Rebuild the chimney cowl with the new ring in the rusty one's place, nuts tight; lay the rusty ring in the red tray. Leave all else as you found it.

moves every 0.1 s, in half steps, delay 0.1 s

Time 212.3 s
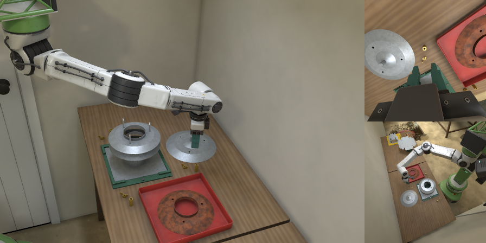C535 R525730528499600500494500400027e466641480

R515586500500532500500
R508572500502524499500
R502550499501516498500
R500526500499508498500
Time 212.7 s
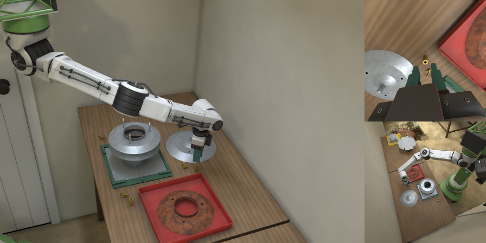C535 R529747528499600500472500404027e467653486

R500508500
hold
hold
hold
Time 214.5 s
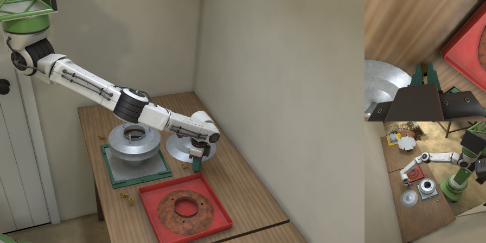C535 R529759528500600500468500405014e467661491

hold
hold
R500474500
R500446500
R498420499
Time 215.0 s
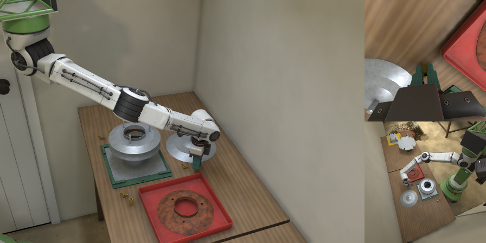C535 R529756528500600500468500405013e467660490

R496408501
R492396502
R485392507
R473392508
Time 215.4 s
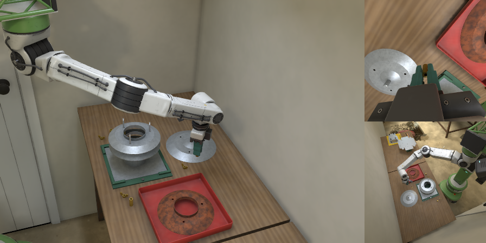C535 R528735528500600500468500405013e467647483

R460396512
R445406519
R430418524
R417434530
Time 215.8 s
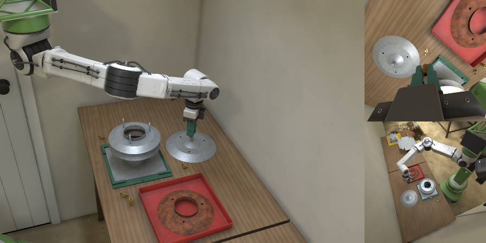C535 R520716531501600500468500405013e464630476

R406452533
R398470535
R394484537
R396498536
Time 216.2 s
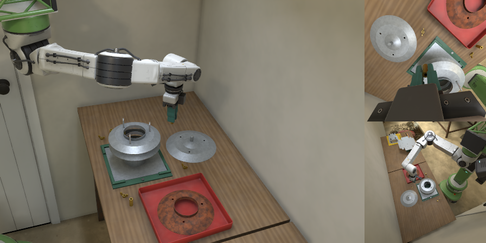C535 R498705538501600500468500405013e459619471

R402508534
R426520525
R457526515
R481518506
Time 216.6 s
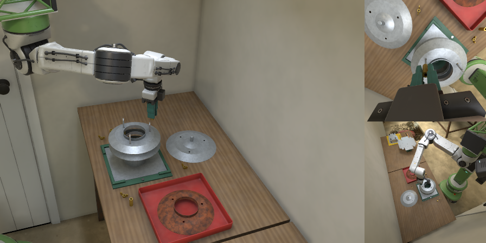C535 R480708544500600500468500405013e458616471

R493506504
hold
hold
hold
R502502499
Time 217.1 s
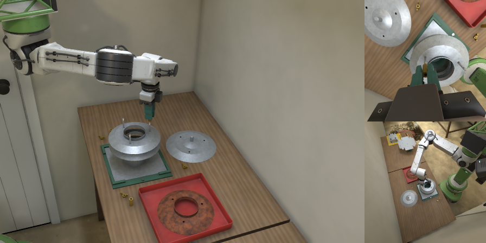C535 R478709544500600500468500405013e459617472

R502506499
R500510500
R499512498
R499512498
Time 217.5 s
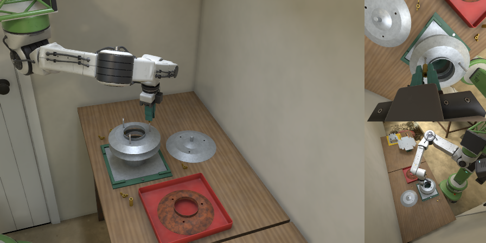C535 R478711544500600500468500405013e459618472

R500510500
R500510500
R500510500
R500510500
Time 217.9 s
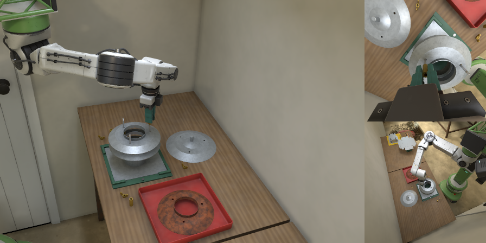C535 R478713544500600500468500405013e460619472

R500510500
hold
R500500500
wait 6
R501502502
hold
R499502502
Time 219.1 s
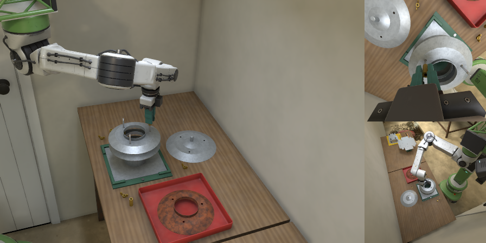C535 R478714544500600500468500405013e460620472

R498502501
R496502499
R497502497
R499502496
R501500498
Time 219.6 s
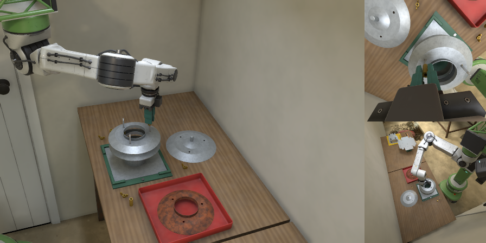C535 R478715544500600500468500405013e460620472

R501500498
R504500499
hold
R502498501
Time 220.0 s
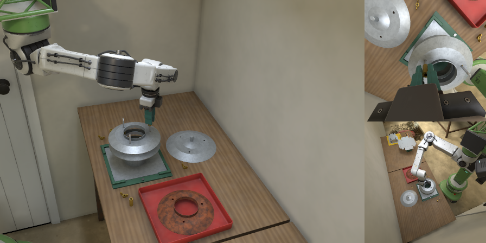C535 R478715544500600500468500405013e460621472

R502498501
hold
R500500500
hold
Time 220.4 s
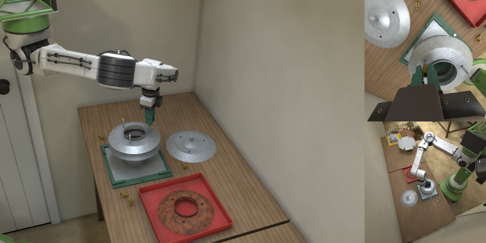C535 R478715544499600500468500405013e460621472

hold
hold
R500514500
R500528500
R500530500
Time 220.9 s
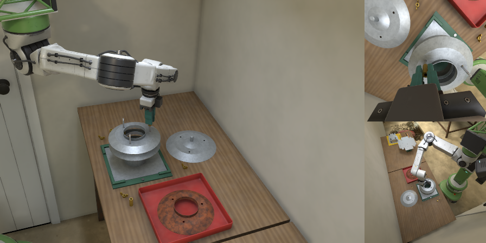C535 R478716544500600500468500405013e460621472

R500524500
R500520500
R500514500500500500514
R500508500
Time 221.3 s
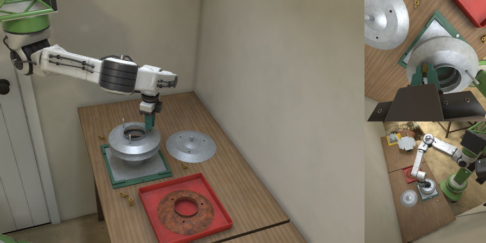C535 R478722544500600500468500405013e461625473

R500502500
hold
hold
hold
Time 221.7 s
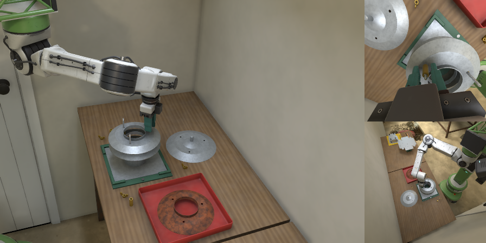C535 R478723544500600500468500405027e462626473

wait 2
R500476500
R498452501
R491440505
R481444514
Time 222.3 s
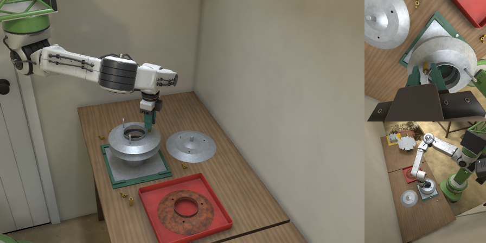C535 R478718544500600500468500405027e461622473

R458460534
R432476552
R417490565
R414496568
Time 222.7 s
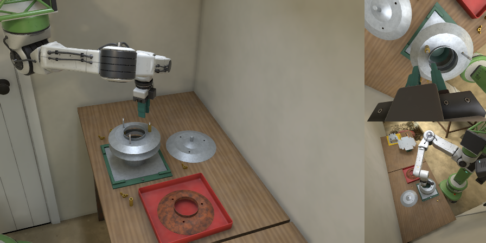C535 R472709549500600500468500405027e462616477

R412500569
R412504567
R414516566
R421534562
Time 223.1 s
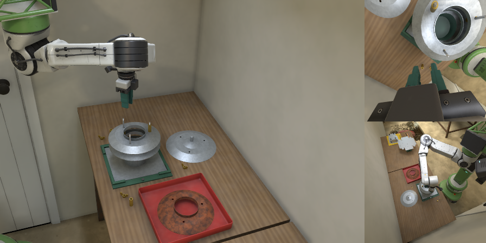C535 R451709565500600500468500405027e469616493

R430560553
R444580542
R461594531
R473602521
